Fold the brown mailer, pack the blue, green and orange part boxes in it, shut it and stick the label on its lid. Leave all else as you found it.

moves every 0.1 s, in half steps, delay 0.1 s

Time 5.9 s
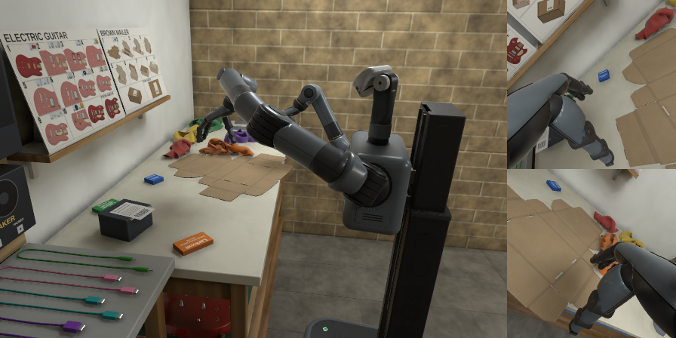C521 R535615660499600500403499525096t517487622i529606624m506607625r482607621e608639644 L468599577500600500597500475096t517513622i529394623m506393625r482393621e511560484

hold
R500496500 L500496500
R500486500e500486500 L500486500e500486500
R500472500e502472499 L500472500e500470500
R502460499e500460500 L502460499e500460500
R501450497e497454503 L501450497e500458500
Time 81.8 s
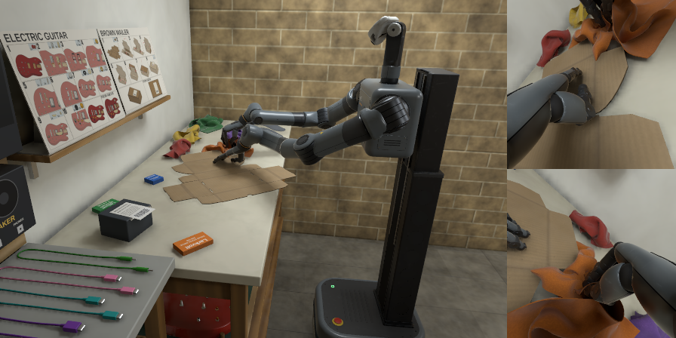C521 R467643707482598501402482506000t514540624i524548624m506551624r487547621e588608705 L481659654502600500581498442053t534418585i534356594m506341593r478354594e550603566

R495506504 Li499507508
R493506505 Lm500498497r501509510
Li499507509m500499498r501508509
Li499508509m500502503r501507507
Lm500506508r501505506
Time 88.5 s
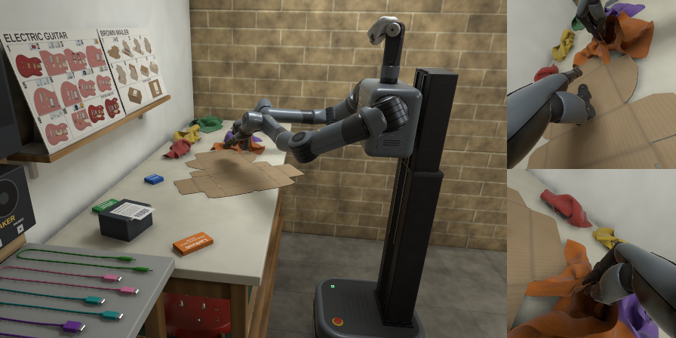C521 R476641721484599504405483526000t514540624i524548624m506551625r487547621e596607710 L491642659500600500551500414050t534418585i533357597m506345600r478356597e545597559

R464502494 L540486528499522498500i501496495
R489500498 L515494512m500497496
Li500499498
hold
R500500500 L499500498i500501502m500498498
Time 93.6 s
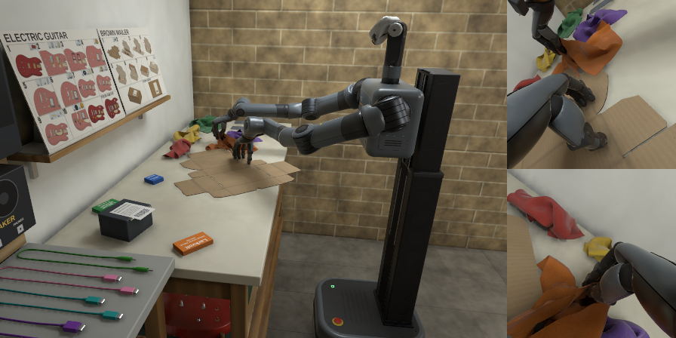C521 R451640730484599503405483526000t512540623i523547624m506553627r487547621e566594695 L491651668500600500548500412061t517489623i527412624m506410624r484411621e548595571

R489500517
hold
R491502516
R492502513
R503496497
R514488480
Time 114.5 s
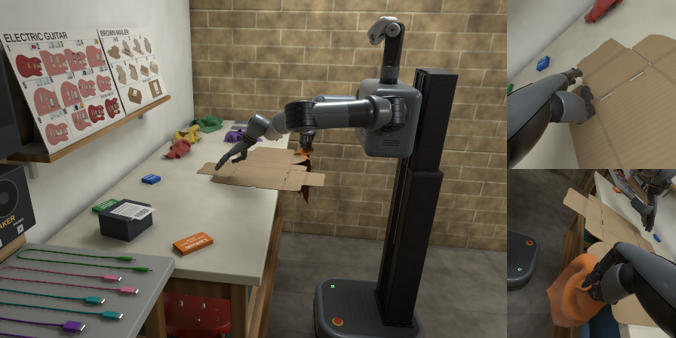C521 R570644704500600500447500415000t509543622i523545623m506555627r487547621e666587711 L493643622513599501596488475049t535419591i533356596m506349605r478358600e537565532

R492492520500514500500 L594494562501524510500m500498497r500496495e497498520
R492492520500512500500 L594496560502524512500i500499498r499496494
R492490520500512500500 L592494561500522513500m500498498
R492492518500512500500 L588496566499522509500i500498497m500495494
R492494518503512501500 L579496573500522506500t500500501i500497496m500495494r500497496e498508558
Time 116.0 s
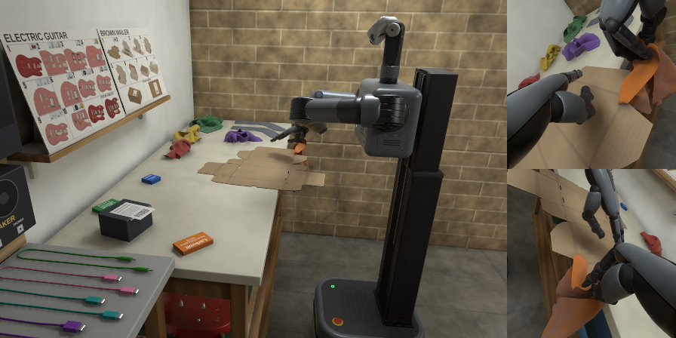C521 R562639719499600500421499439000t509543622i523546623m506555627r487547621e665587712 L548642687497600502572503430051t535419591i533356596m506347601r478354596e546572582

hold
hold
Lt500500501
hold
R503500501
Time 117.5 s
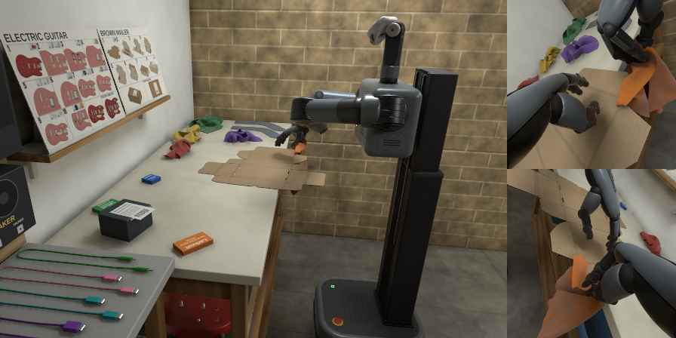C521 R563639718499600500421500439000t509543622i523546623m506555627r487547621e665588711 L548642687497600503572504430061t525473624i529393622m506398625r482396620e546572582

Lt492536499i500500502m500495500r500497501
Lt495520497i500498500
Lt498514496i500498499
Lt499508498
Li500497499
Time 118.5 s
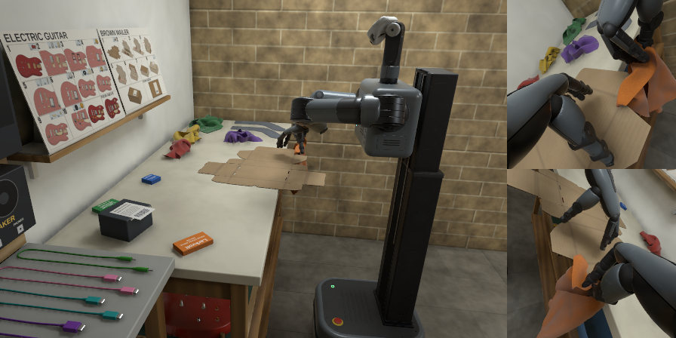C521 R563639718499600500421500439000t509543622i523546623m506555627r487547621e665588711 L548642687497600503572504430096t517513622i529394623m506393625r482393621e546572582

hold
hold
hold
hold
hold
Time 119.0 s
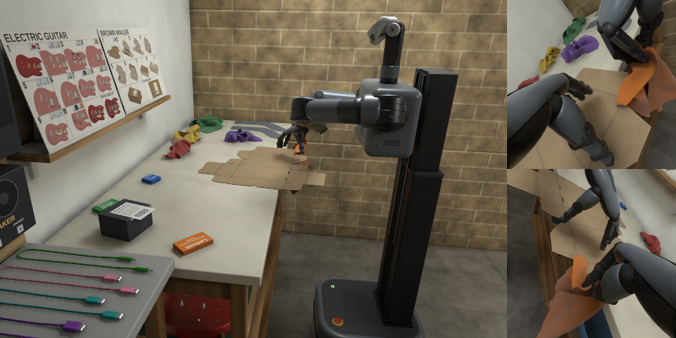C521 R563639718499600500421500439000t509543622i523546623m506555627r487547621e665588711 L548642687497600503572504430096t517513622i529394623m506393625r482393621e546572582

hold
hold
L498534507501500502500t500498501i500502501m500502500r500503500
L497566514503500503500t500495502i500505502m500505500r501506500e517532517
L500562511503500503500r501506500
R500500500499500498500 L499544503503500503500t500495502i500505501m500504500r500505500
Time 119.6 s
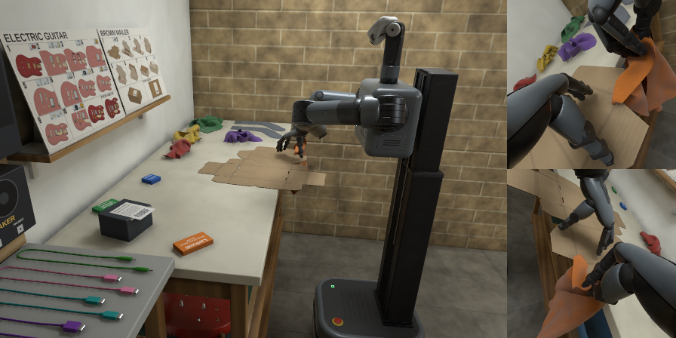C521 R563639718499600500421500439000t509543622i523546623m506555627r487547621e665587711 L547651689496600504572506430096t517511623i529397625m506396625r482397621e548577584

L501530497506500506500t500497501i500503500m500504500
L501530497509500507500t500496501i500501499e503534490
L499528498509500507500t500493502i500501500e502538487
L499530498509500507500t501477504i500508502m500509502e503540486
L499530498509500507500t502462504i499516503m500513502e506540487
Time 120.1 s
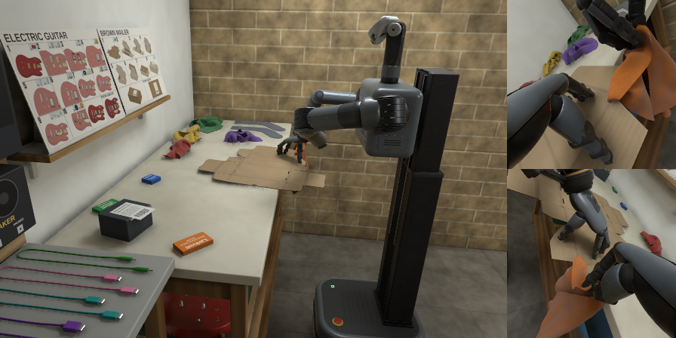C521 R563638718500600500421500439000t509543622i523545623m506555627r487547621e665587712 L547653689486598514570520432094t516510623i528402626m506397623r483401621e549584581

L497530499509500507500t502459503i499518502m500515502e507536489
L496532499507500508500t501468501i499515501e509538490
R496502506 L496536499507500508500t500481499i500508500m500514501e511540490
L491538499506500506500t500489499i500503499m500512501e511538490
L489538500506500506500t500493499i500499499m500511501e513538489
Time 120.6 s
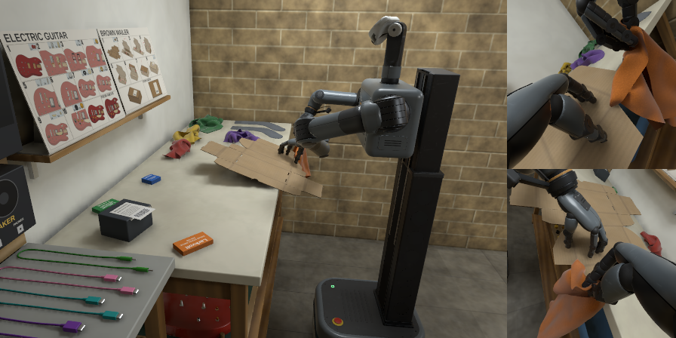C521 R563638718500600500421500439000t509543622i523546623m506555627r487547621e665587712 L548654689473593526566538435059t517484627i527417628m506399624r482398620e550593578

L485540501508500504500t501498500i501497499m500509501e513536489
L485538501508500504500t501504499i501494499m500507501e514534491
L485536501t500508499i501493499m500506501e511524494
Lt499511499i501492499m500505501
Lt498511499i501493499m500504501
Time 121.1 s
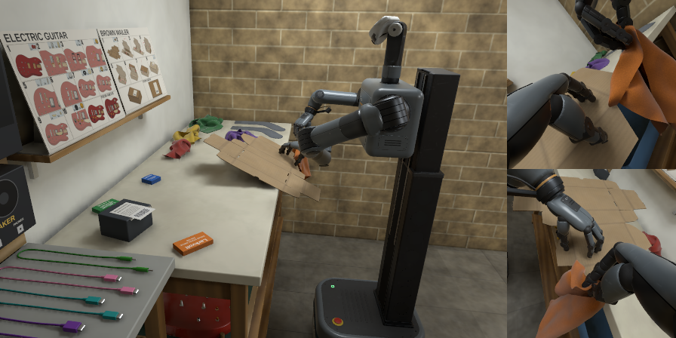C521 R563638718500600500421500439000t509543622i523546623m506555627r487547621e665587712 L549656689465587534562549439068t519489626i527411626m506399623r482397619e553598577

R495504504 Lt498509499
L485528501495500493500t498506499i500496500m500504502
L485526501t498505499i500497500
Lt498504499m500503502
hold
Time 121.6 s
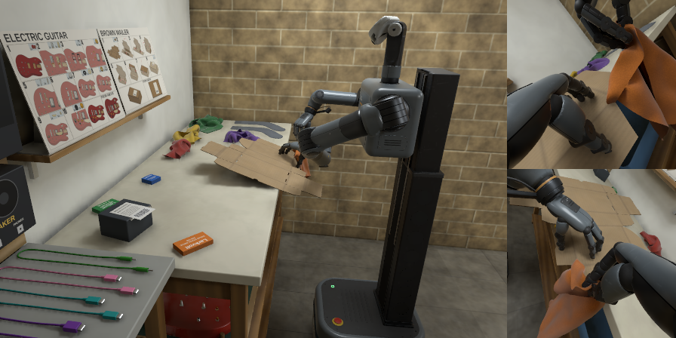C521 R563638718500600500421500439000t509543622i523545623m506555627r487547621e665587712 L548657689465587534563549439084t519501625i528403626m506398623r482398620e553599577

Lt498502499i500499499
hold
Lt498502500
hold
hold
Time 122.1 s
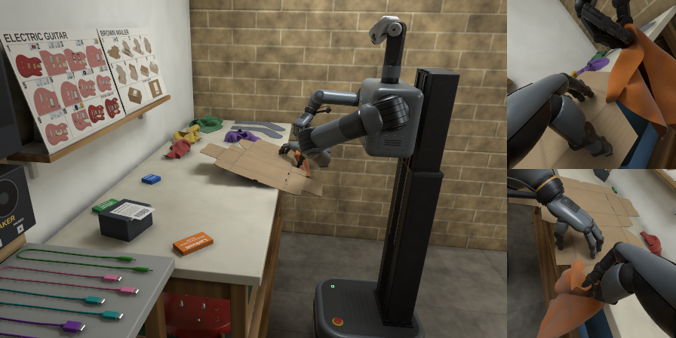C521 R563638718500600500421500439000t509543622i523545623m506555627r487547621e665587712 L548657689465587534563549439088t519504624i528402625m506398623r482398620e553599577

R498492501
R503476497
R506466494
R506464494
R504468494
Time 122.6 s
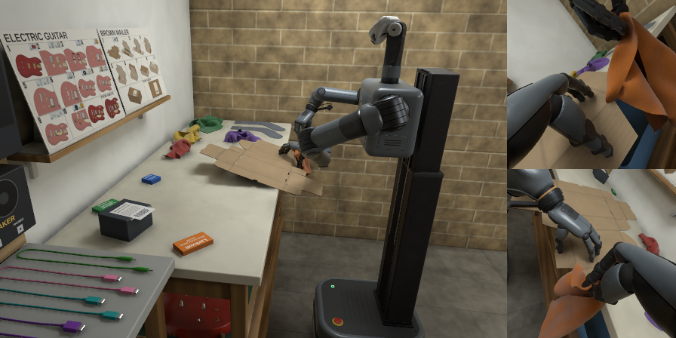C521 R565632716500600500421500439000t509543622i523546623m506555627r487547621e667586710 L548657689465587534563549439088t519504624i528402625m506398623r483399620e553599577

R501470496
R499474496 Lt498499500
R499478496 Lt498498500
R499478496e499512498 Lt498495500i500504501m500506501
R498478494e497520497 Lt498493501i500506502
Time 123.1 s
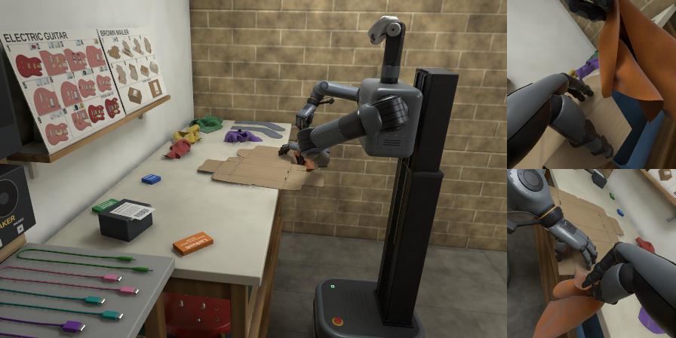C521 R565625714500600500421500438000t509543622i523546623m506555627r487547621e668587710 L548658690466588533563547439090t519505624i529399624m506397624r483400621e553599577

R498478494e496510499 Lt498494501
R499478496e496502501 Lt498497500i500505501m500506501
R499476496 Lt498498500
R499474496 Lt498495500i499507501m500507501
R501478497 Lt498496501i499506502m500507501
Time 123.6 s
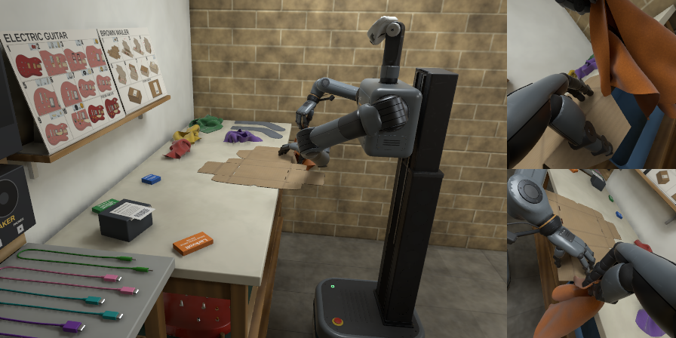C521 R565620712500600499421500439000t509545622i524549624m506556627r487547621e667589710 L548658690467588534563547438089t520503624i529398624m506396623r483400621e553599577

R500484500 Lt497498500m500506501
Lt497500500i499506501
hold
Lt497499500i499506501
Lt497499500
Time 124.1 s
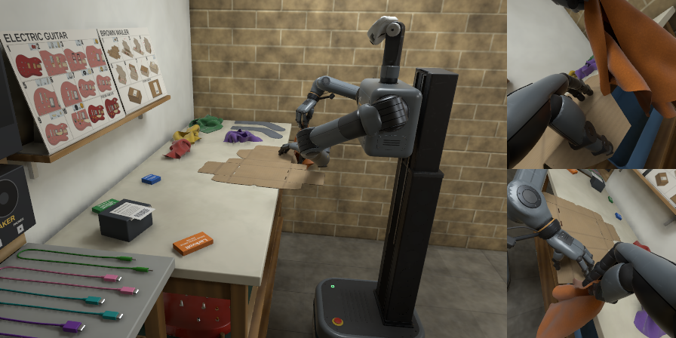C521 R565619711500600499421500439000t509545622i524549625m506556627r487547621e667589710 L548658690467588534563548439090t520503624i529397623m506395623r483400621e553599577

Lt497500500
Li500505502
Lt497501500
hold
Lt497499500i499506501
Lt497495501i499508502m500508502
Lt497491501i499510502m500509501
R503500503
R506524504502494499500 Lt497491501i499511502
R506544506502490499500
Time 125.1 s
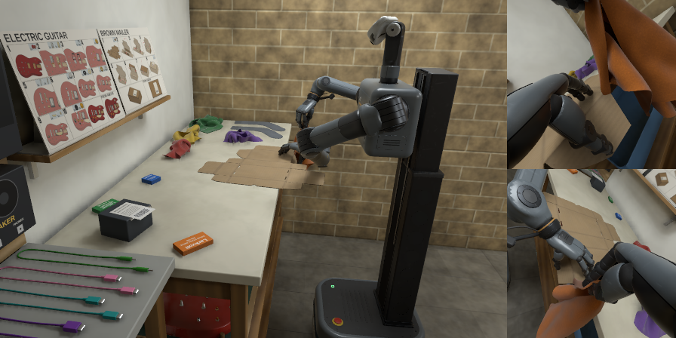C521 R565620711500600500422500438000t509545622i524549625m506556627r487547621e667589709 L548658690467588534563548438089t519502624i529398624m506396623r483400621e553599577

R506554506500488500500 Lt498493501i499509502
R508556504500488500500 L490508497491498493500t499495501i499508502m500508501
R511550500500486500500e505502496 L490492497483498483500t499496501i499507502e494494496
R514546497500484500500 L490478497477498476500m500507502
R517542494500484500500 L491470499474500475500m500506501
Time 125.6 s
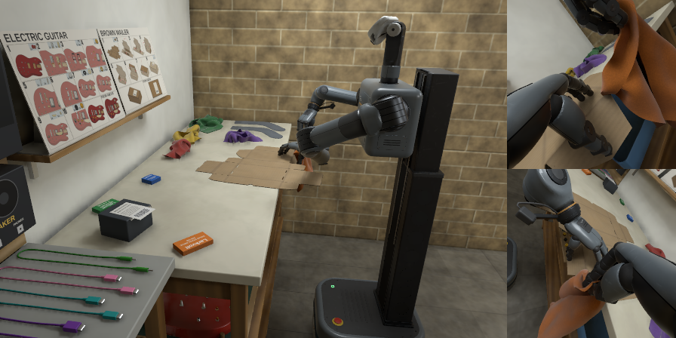C521 R568634712500600500430500429000t509545622i524549624m506556627r487547621e668591708 L547656690473593527567538436087t518503625i528400625m506398624r483401621e552597576

R519540493500486500500 L492468501474500475500
R519540493500486500500 L492468503476500475500t499499500i500501500m500501500e487446522
R517542494500486500500 L491470505477500476500t499507498i500496499m500498500e487430530
R514544493500486500500 L483474506477500476500e494434532
R510544492500488500500 L481486507477500476500e504444535
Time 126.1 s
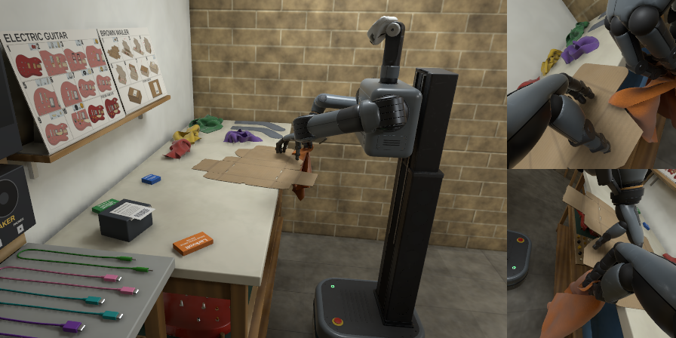C521 R573646710500600500440500420000t509545622i524548624m506556627r487547621e669593706 L545649689496600504572506431083t517502624i528403625m506402625r483401621e549582582

R507542491500488500500 L483502506482500481500e510458533
R509542490502488499500 L487514505489500487500e511474526
R509542490502488499500 L492526501494500494500e511488517
R510538492500490500500 L497530499e508500512
R513528500500494500500
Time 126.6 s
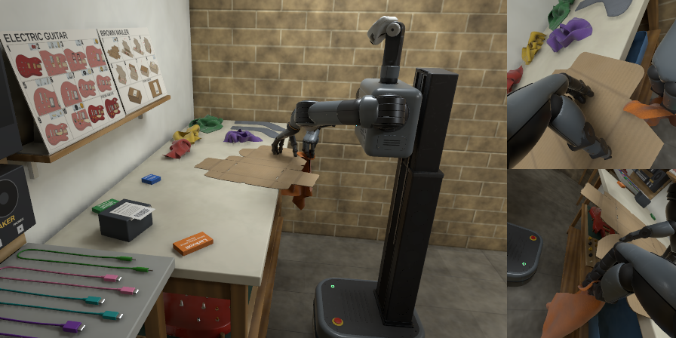C521 R575658708500600500450500413000t509545622i524548624m506556627r487547621e668594707 L542650691508599493571490431088t516506623i528401625m506403623r483401621e551575589

R515520505 Lm500497502
R516518509499498498500 L499526498m500497502
R519518510 Lm500496502
R523520511501498496500 Lm500495502
R521518512 Lm500494503
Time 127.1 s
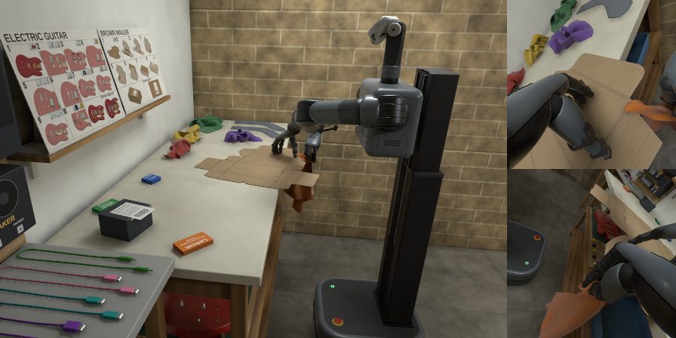C521 R578661707498600500453499412000t509545622i524549624m506557627r487547621e669595705 L542650691506600495571492430087t516506623i528401625m506404623r483401621e551575588

Lm500493503
R495502504500500500500 L498504505500500500500m500491503 B500500500
Lm500490502
Lm500490500
hold
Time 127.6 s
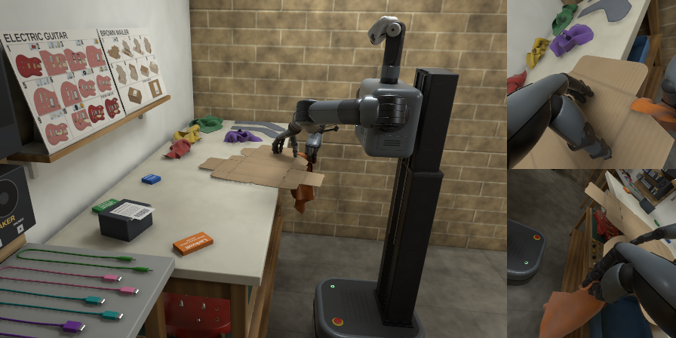C521 R578662708497600500453498412000t509545622i524549624m506557627r487547621e670595705 L542649692504600496571494430089t516506623i528401625m506400626r483401621e551575588

hold
Lm500496499
Lm500497499
hold
R505506502 L499512496496498495500m500498499
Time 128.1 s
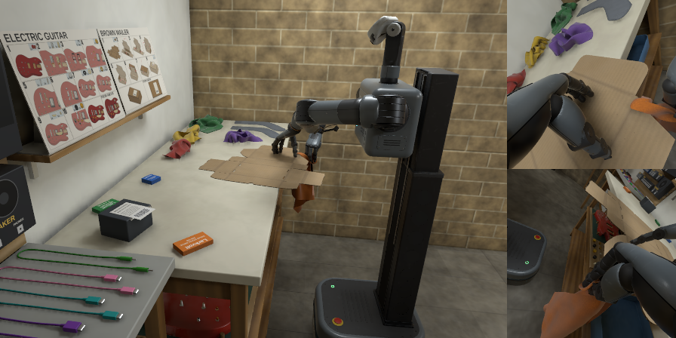C521 R578662708497600500453499412000t509545622i524549624m506557627r487547621e669595705 L542649691505600495571493430090t516506623i528401625m506399625r483401621e551575588

R510508505501500496500 L498520494494498494500m500498500
R513512506500500494500 L497526492491498493500
R513514508500500494500 L497532491490498491500m500501501
R516518509 L497534491m500502502
R520522510 Lm500503503
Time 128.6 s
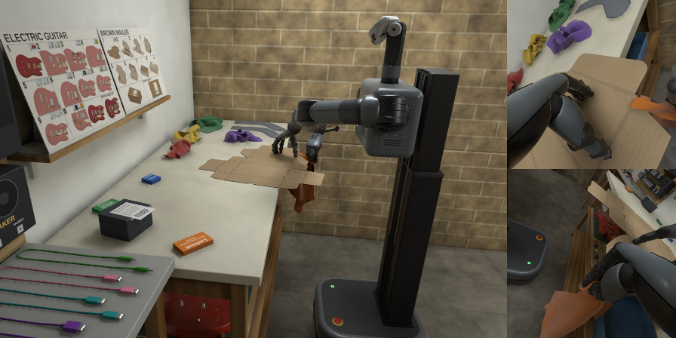C521 R580663708498600500453499412000t509545622i524549624m506557627r487547621e670595704 L542650691507600494571491430091t516506623i528401625m506396622r483401621e551576589

R523524511500498494500 Li500501500m500505503
R527524511 Lm500505504
R530526513 Lm500505504
R532528512 L495534493m500503504
R534530511
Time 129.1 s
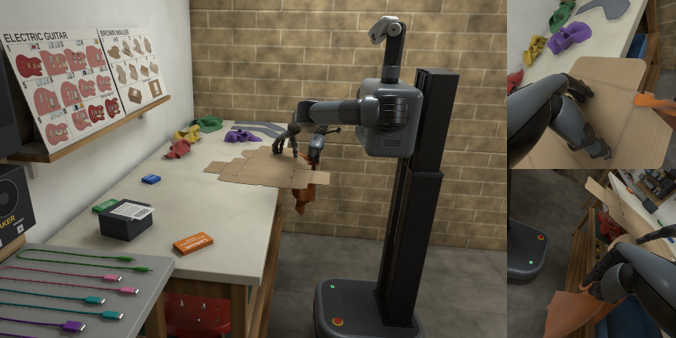C521 R582664709497600500454498411000t509545622i524549625m506556626r487547621e671595703 L542650691506600495570492429088t516506623i528402625m506402623r483401621e551576589

R537532514 Lm500499504
R537530514 Lm500493504
R536530512 Li500499500m500489504
R496504506499500498500 L496506506500500500500m500486503r500500501
L496506506m500484503
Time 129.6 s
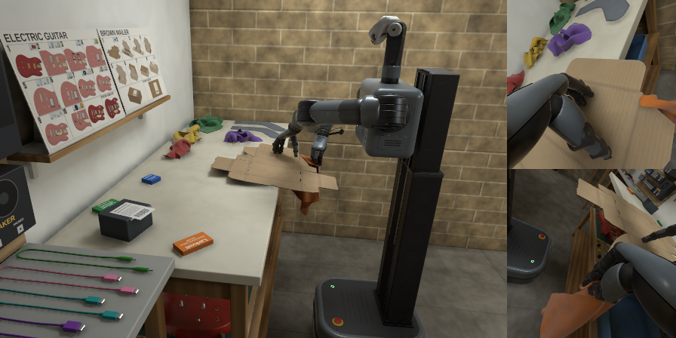C521 R586666710496600499454498411000t510545622i524550625m506556626r487547621e673595701 L543649691504600495570493429083t516506623i528401625m506411625r483401620e551575588

L495514504495498493500m500482500
Lm500486499
R504504501 Lm500485498
R501506502 L496512499m500486498
R501508504499500498500 Lm500487498
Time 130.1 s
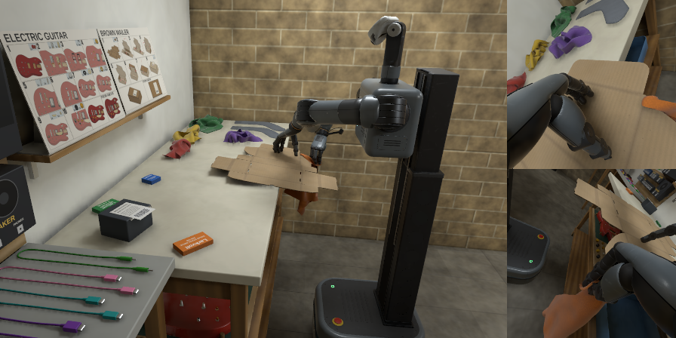C521 R585666710496600499454497411000t510545622i524549625m506556626r487547621e673595701 L543648692504600495570494429089t516506623i528401625m506401626r483401621e551575589

hold
hold
Lm500491498
Lm500493498
hold
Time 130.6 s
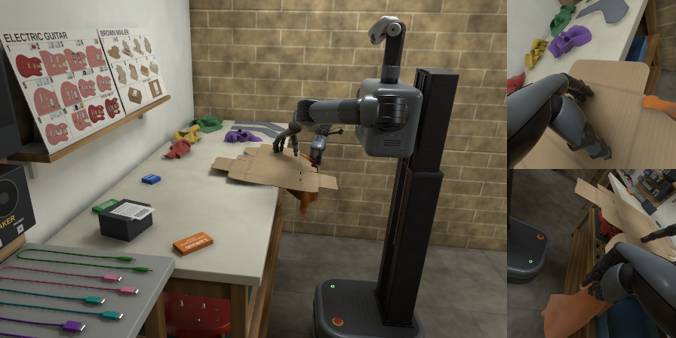C521 R584666710495600499454497411000t510545622i524549625m506556626r487547621e673596701 L543648692504600495570493429090t516506623i528401625m506398625r483401621e551575589

Lm500494499
Lm500495500
hold
Lm500496500
Lm500496501
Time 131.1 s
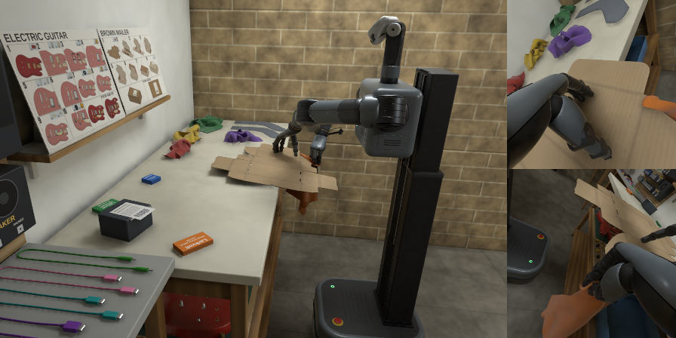C521 R584666710495600499454497411000t510545622i524549625m506556626r487547621e673595701 L543648692505600495570493429090t516506623i528401625m506398624r483401621e551575589

Lm500497501
hold
Lm500498501
hold
L498510501
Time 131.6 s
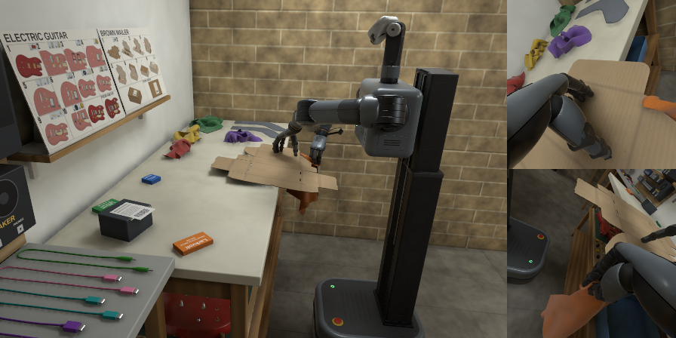C521 R584666710495600499454497411000t510545622i524549625m506556626r487547621e673595701 L542648692504600495570493429090t516506623i528401625m506399625r483401621e551575589

Lm500499500
hold
hold
Lm500499501
hold
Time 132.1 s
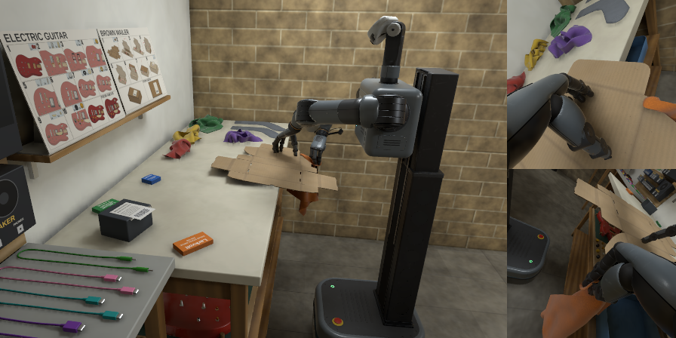C521 R584666710495600499454497411000t510545622i524549625m506556626r487547621e673596701 L542648693504600495570493429089t516506623i528401625m506399624r483401621e551575589

Lm500499501
hold
Lm500500501
hold
R506504504
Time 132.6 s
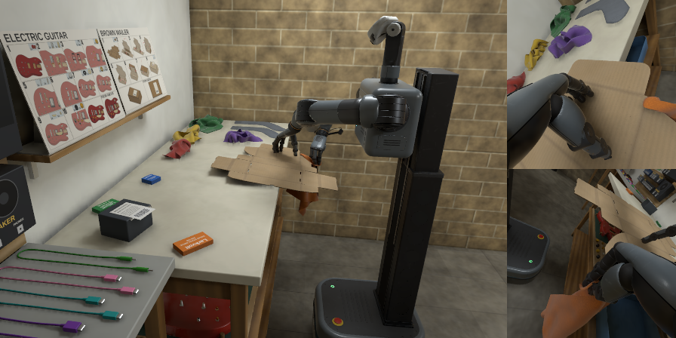C521 R584666710495600499454497411000t510545622i524549625m506556626r487547621e673596701 L542648693504600495570494429089t516506623i528401625m506400625r483401621e551575589

hold
hold
hold
Lm500500501
hold
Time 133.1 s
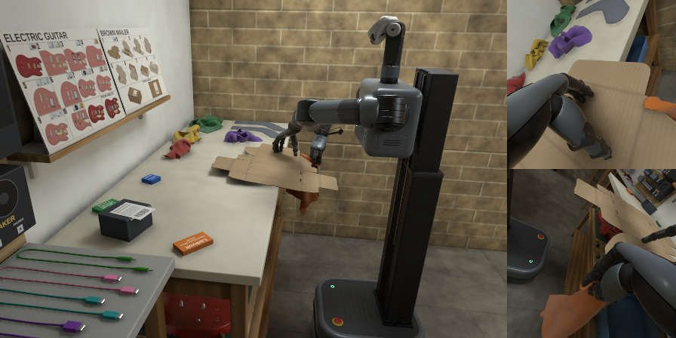C521 R584666710495600499454497411000t510545622i524549625m506556626r487547621e673595701 L542648693504600495570494429089t516506623i528401625m506400625r483401621e551575589

R503506501 L499512496
hold
hold
R503504503
Lm500501500
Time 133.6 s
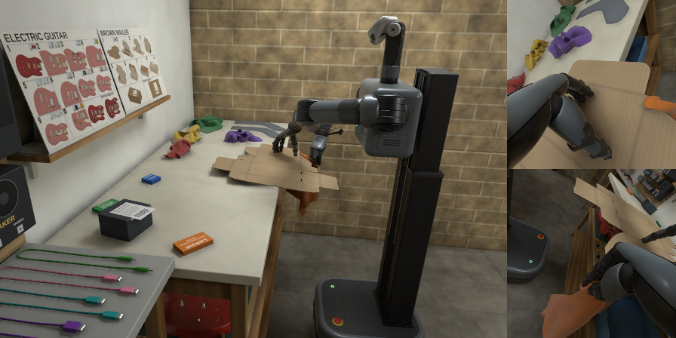C521 R584666710495600499454497411000t510545622i524549625m506556626r487547621e673596701 L542648692504600495570494429089t516506623i528401625m506400625r483401621e551575589

hold
hold
hold
Lm500500501
hold
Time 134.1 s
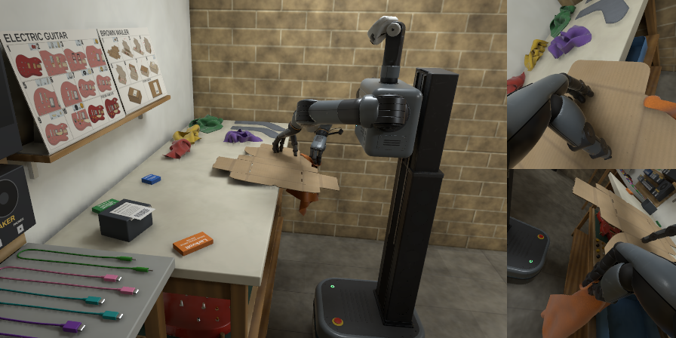C521 R584666710496600499454497411000t510545622i524549625m506556626r487547621e673596701 L542649693504600495570494429089t516506623i528401625m506401624r483401621e551575589

hold
hold
R501502502499502498500
R497496503491510503500 L499514496
R492490507480518509500 L498518494
R488488508476520511500 L498520494m500500501
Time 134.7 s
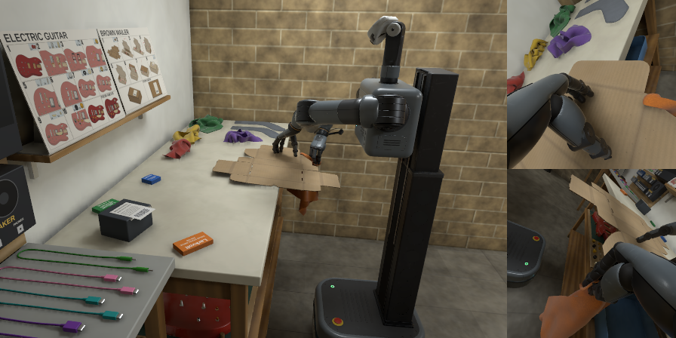C521 R583665711491599492448489415000t510545622i524549625m506556626r487547621e673598700 L542649692504600495570493429089t516506623i528401625m506400624r483401621e551576589

R486488507474522511500 L497520492
R484488508475522513500 L499522492
R485488505477522513500 L497526492
R489494504480520516500 L497526492m500502502
R495502504486518520500
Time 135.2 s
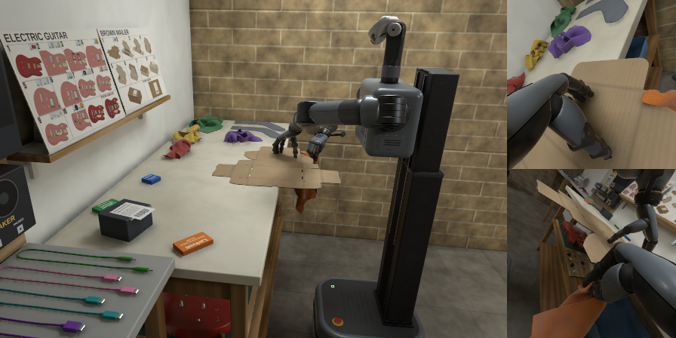C521 R580661711475593474436464432000t510545622i524549624m506556626r487547621e674604694 L542650692503600497570496428089t516506623i528401625m506399623r483401621e551576588

R499506503488516521500
R499506503487516522500
R497504503487516522500 Lm500503503
R499506503488516521500e502520470
R499506503488514521500
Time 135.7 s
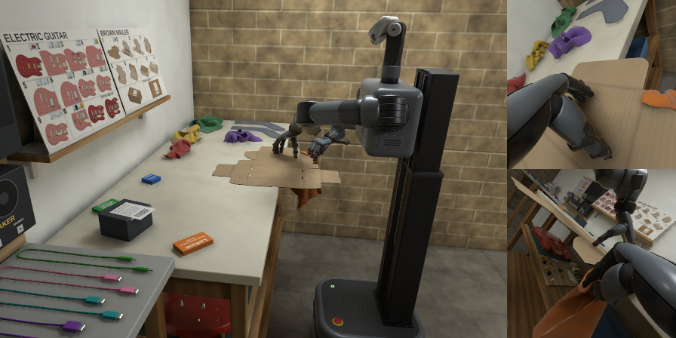C521 R579662712452582469437443447000t510545622i524549624m506556626r487547621e675611683 L542650692502600497570496428089t516506623i528401625m506399624r483401621e551576588

R499506503488514521500 Lm500504503
R496506501487516522500
R496506501487516522500
R499506503488516521500
R499506503488516519500 Lm500504503
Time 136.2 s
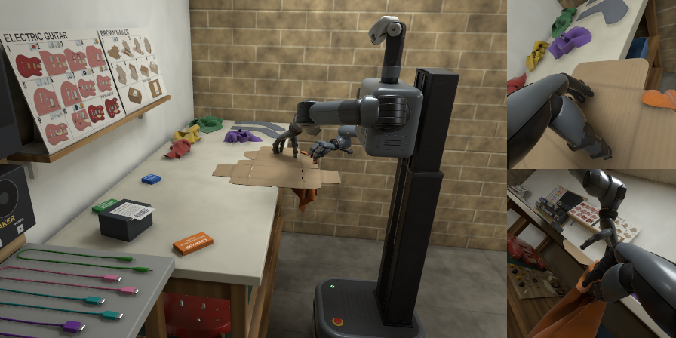C521 R579662712431566469444425464000t510545622i524549624m506556627r487547621e673618674 L542650692502600497570497428089t516506623i528401625m506400624r483401621e551576588

R496506501488516519500
R496508501487516522500
R496508501487516522500 Lm500505502
R496508501488514521500
R496506501488514521500
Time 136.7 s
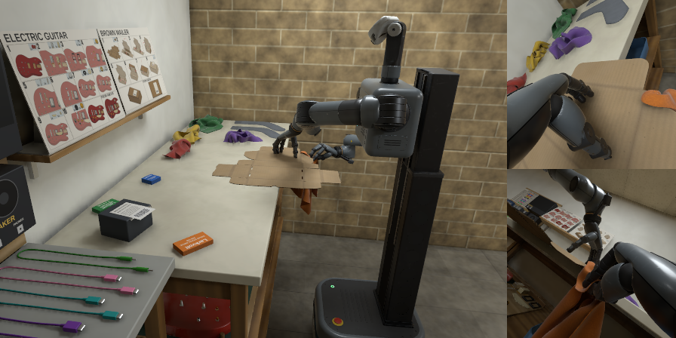C521 R579663712416547474457412481000t510545622i524549624m506556627r487547621e669624665 L542650692502600497570497428089t516506623i528401625m506400625r483401621e551576588

R496506501488516521500
R496506501488516521500
R496508499488514519500
R496506499491510512500
Lm500505501
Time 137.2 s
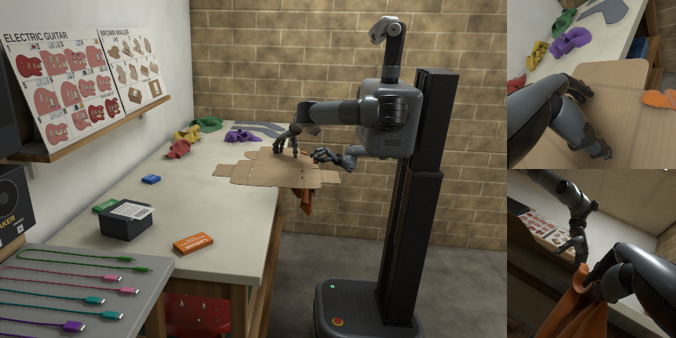C521 R578663712406529482472404495000t510545622i524549624m506556627r487547621e663629659 L542650692502600497570497428089t516506623i528401625m506400625r483401621e551576588

hold
hold
hold
hold
R494502502
